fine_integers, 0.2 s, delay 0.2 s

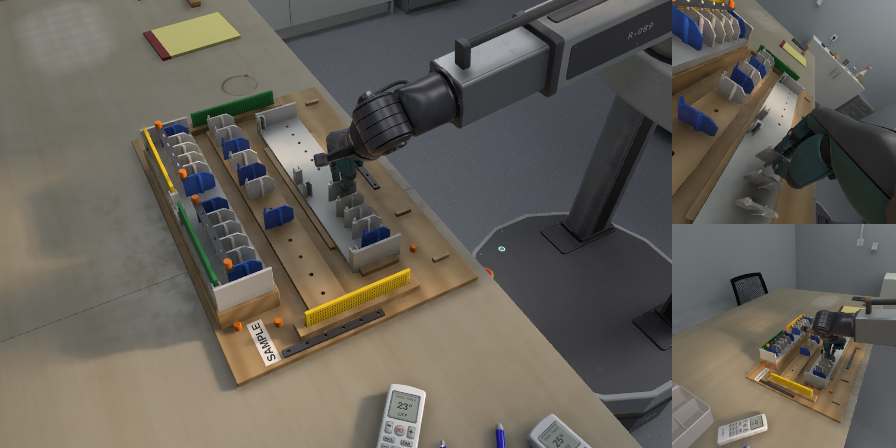R 650 -126 78, 0 -2 -100, -12 -99 1, 2, tips 15 39 122, 23 55 121, 6 57 123, -8 29 64, -17 31 57. Base. Camera 1000 550 774, -31 -62 -73, -89 46 -1
64963,-12587,7794,31208,-1897,68,222,1458,3853,12180,2336,5495,12120,613,5654,12261,-771,2868,6440,-1689,3121,5663,0,0,0

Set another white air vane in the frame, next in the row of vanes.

64973,-12606,6784,31221,-1909,59,44,1568,4714,11844,2301,5161,12039,592,5259,12082,-791,2894,6318,-1646,3122,5731,-18,-10,3
